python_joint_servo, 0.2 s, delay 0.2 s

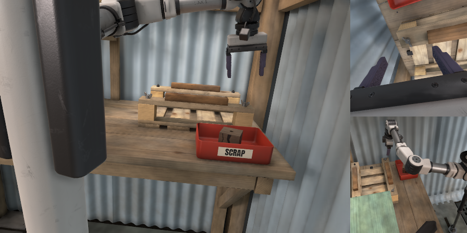R joints -18 106 80 85 -96 -91 98, 777 -269 1019, 20 -10 -97, -21 97 -15, 90. Torso joints 578. Base. Camera -11 -298 1091, 91 30 -30, 33 -94 7
arm.servo_j([-0.311, 1.845, 1.404, 1.484, -1.678, -1.586, 1.710])
arm.gripper.move(0.090)
torso.move(0.578)
base.move(0.000, 0.000, 0.000)

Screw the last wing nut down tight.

arm.servo_j([-0.397, 1.879, 1.365, 1.620, -1.651, -1.514, 1.645])
